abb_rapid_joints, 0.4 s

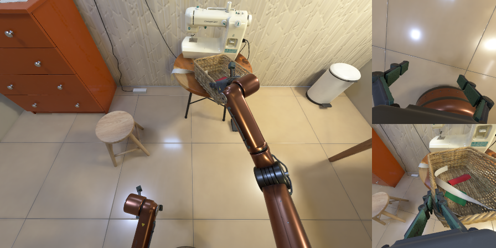R joints 83 30 -16 79 34 -74 8, 1021 -147 711, 72 29 -63, 41 -91 5, 7. L joints 12 0 -12 122 -5 -108 13, 460 221 281, 0 0 -100, 0 -100 0, 138. Torso joints 25. Camera 403 0 1276, 54 0 -84, 0 -100 0
T_ROB_R: MoveAbsJ [83.4,30.4,-15.8,78.7,34.4,-73.9,7.7], vmax, fine, tool0;
T_ROB_R: g_MoveTo 7.4;
T_ROB_L: MoveAbsJ [12.2,-0.3,-11.6,122.4,-4.6,-108.3,13.0], vmax, fine, tool0;
T_ROB_L: g_MoveTo 138.0;
Set_torso [24.7];

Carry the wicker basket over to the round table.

T_ROB_R: MoveAbsJ [80.9,26.6,-18.6,87.8,24.0,-80.7,20.1], vmax, fine, tool0;
T_ROB_R: g_MoveTo 0.1;
T_ROB_L: MoveAbsJ [12.1,-0.3,-11.6,122.4,-4.6,-108.2,13.0], vmax, fine, tool0;
